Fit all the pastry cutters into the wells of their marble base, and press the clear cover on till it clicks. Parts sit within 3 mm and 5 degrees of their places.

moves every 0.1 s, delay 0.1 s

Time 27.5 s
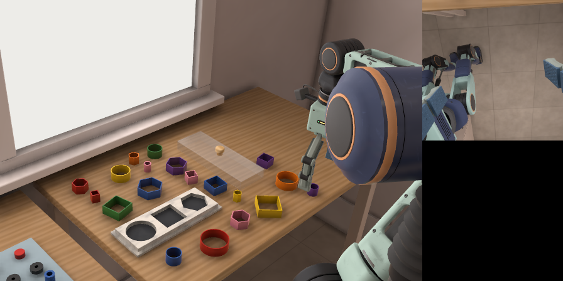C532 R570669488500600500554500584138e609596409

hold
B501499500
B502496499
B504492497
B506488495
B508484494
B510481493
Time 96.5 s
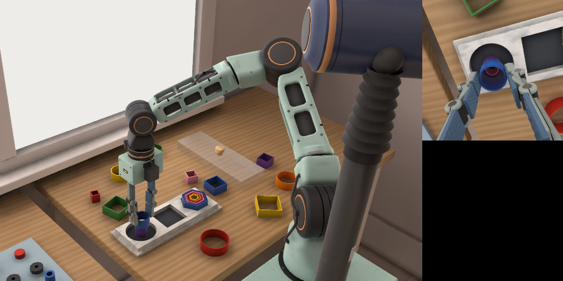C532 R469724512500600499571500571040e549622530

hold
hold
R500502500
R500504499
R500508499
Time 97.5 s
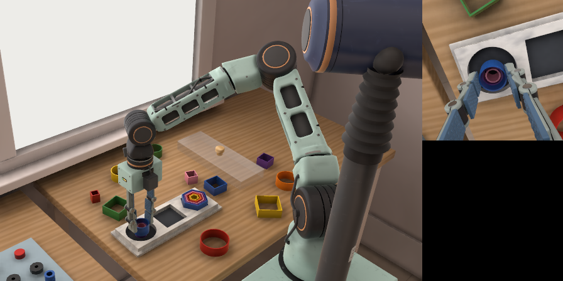C532 R469731512500600500571500570040e547625531

R500504500
R500501500
hold
hold
R500501500500500500510
R500501500500500500508
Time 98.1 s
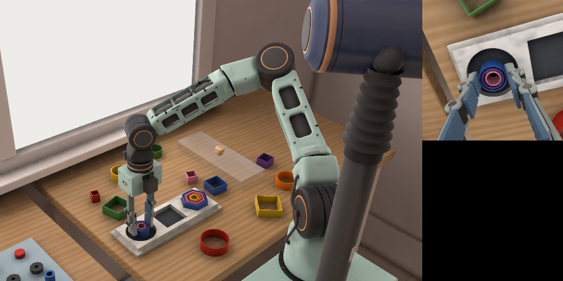C532 R469733512500600500571500570040e546626531

hold
hold
R500494501
R500484502
R500481512501500500516
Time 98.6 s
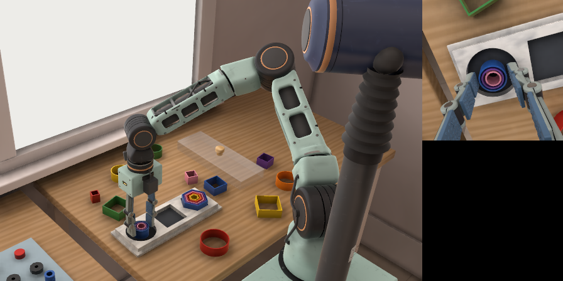C532 R469732512500600500571500570048e547625531

R500486528501500501500
R499493542501500502500
R499498549502500502500
R499500551503500503500
R499500552503500503500
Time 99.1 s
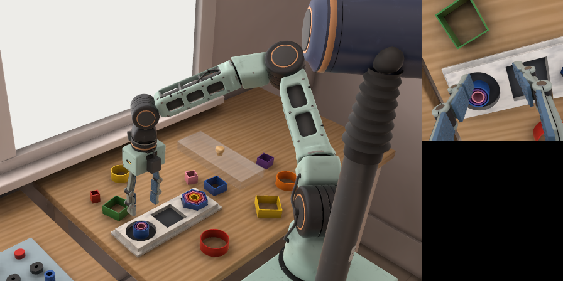C532 R469726528498600502571500570064e553625533

R500500552503500503500
R499501552504500503500
R499500552504500503500
R499499552503500503500
R499500552503500503500
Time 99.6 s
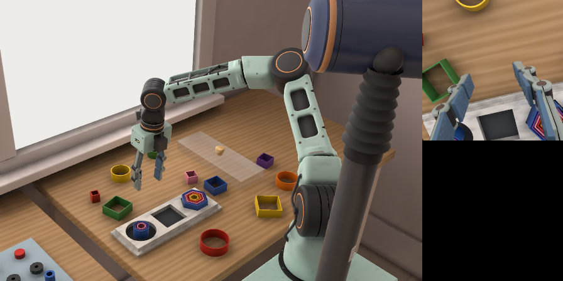C532 R469726557493599507571500570064e557631537

R499500551504500503500
R499500551504500503500
R499500552503500503500
R499500552503500503500
R498500551504500503500
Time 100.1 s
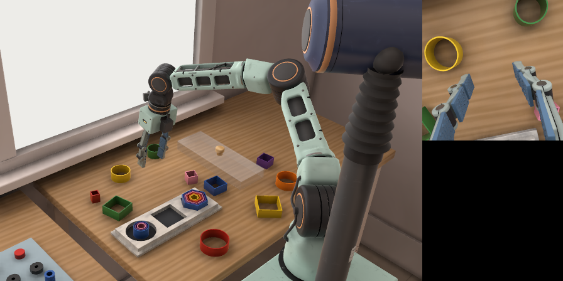C532 R469726585487599512571501570064e556640540

R498499548504500502500
R498500541503500502500
R499501532503500502500
R499502522
R499502513
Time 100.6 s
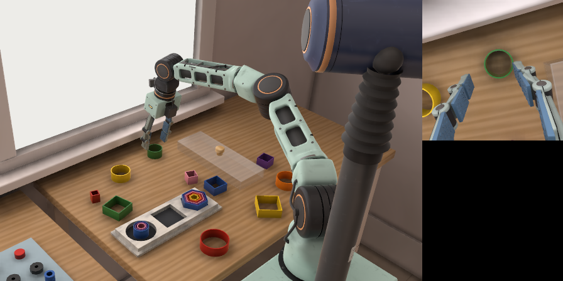C532 R469726608484597516571501570064e549650542

hold
hold
hold
hold
R499509500
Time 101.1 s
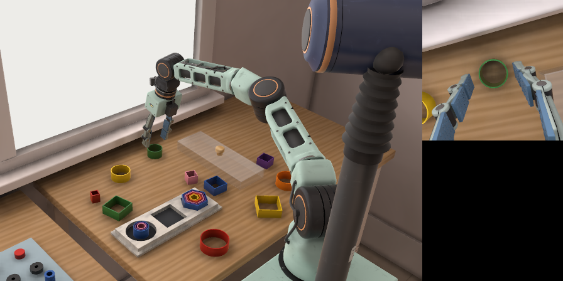C532 R469727611483597517571500570064e547652542

R499518500
R499520500
R500515500
R500508500
hold
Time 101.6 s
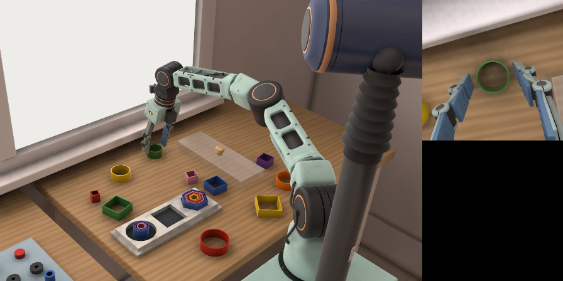C532 R469734612483597517571500570064e546655542

hold
R500500500500500501482
hold
R500500500500500500500
hold
